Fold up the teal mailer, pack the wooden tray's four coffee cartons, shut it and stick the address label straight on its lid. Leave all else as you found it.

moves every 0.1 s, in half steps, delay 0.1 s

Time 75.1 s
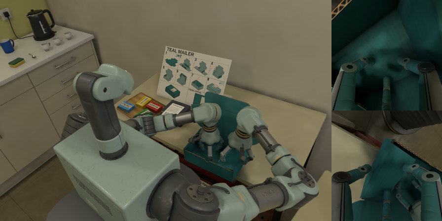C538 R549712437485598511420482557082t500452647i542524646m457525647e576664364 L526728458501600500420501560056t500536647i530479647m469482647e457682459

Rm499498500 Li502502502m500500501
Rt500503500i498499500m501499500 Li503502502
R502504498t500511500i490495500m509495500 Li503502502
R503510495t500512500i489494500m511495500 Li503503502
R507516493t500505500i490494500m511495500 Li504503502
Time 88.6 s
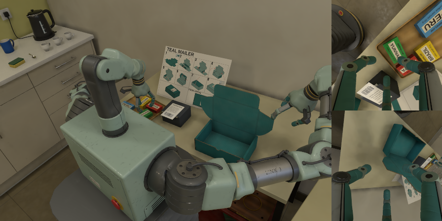C538 R597668447468588535432453557081t500452647i542524647m458524647e586640368 L447705525500600501437499578056t500536647i531482647m469482647e385660495

hold
hold
hold
hold
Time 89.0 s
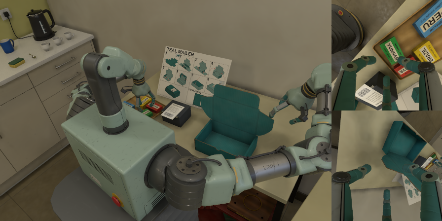C538 R596669451468589533432454557081t500452647i542524647m458524647e586640370 L447707528500600500437500578056t500536647i531482647m469482647e385660495

hold
hold
hold
Lt500516500
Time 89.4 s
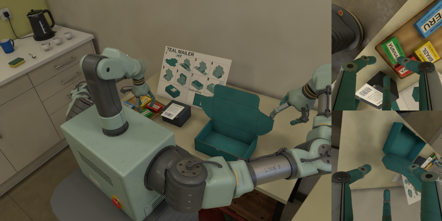C538 R596669450468589534432454557081t500452647i542524647m458524647e586640370 L447706527500600500437500578056t500536647i531482647m469482647e385660495

Lt500528500
Lt500525500
R499496494
L499496496
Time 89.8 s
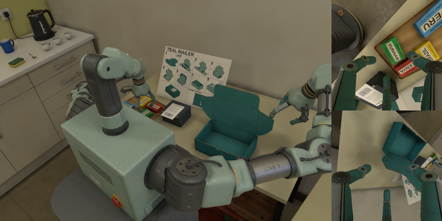C538 R596669450468589534432454557081t500452647i542524647m458524647e586640370 L447707527500600500437500578074t500562647i531482647m469482647e385660495

Lt500502500
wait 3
L498536498t500503500
L496574501500502500500
L496594501
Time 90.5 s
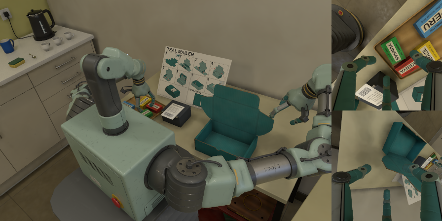C538 R596669450468589534432454557081t500452647i542524647m458524647e586640370 L447707528500600500437500578076t500566647i531482647m469482647e385661495

L496582501
L493552506
L491530506
L491514508
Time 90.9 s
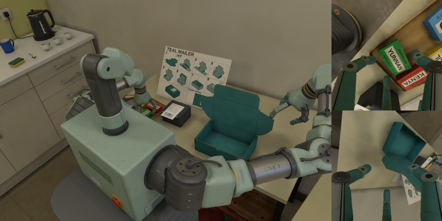C538 R596669450468589534432454557081t500452647i542524647m458524647e586640370 L446722528500600500438500578077t500568647i531482647m469482647e386669491

L495510503
hold
hold
hold
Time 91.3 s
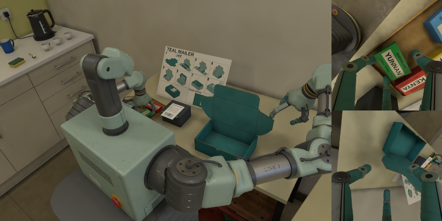C538 R596669450468589534432454557081t500452647i542524647m458524647e586640370 L445724529500600500438500578077t500568647i531482647m469482647e386670490

hold
Lt500490501
hold
Lt500490501
Lt500490500
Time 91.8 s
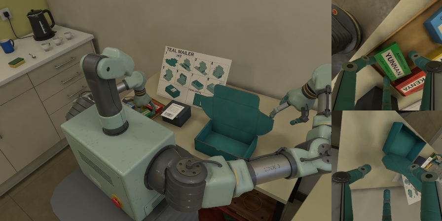C538 R596669450468589534432454557081t500452647i542524647m458524647e586640370 L445724529500600500438500578072t500561648i531482647m469482647e386670490

Lt500490500
Lt500490500
Lt500490499
Lt500490499m500501500
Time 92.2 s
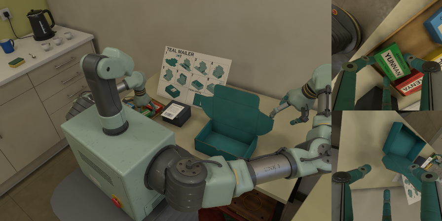C538 R596669450468589534432454557081t500452647i542524647m458524647e586640370 L445724529500600500438500578066t500550648i531482647m469481647e386670490

Lt500489499i499502499m500503500
Lt500489499i499504499m501505500
Li499506499m501506500
Lt500489498i498506499m503507499
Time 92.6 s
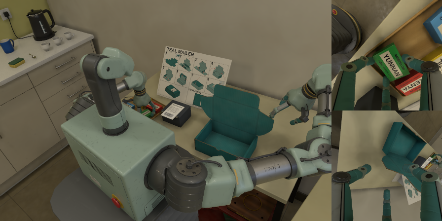C538 R596669450468589534432454557081t500452647i542524647m458524647e586640370 L445724529500600500438500578064t500546648i531480647m469480647e386670490

Li497507499
hold
L500490498
L500478498e507498505
L501448496e503480514
L502410491e499456523
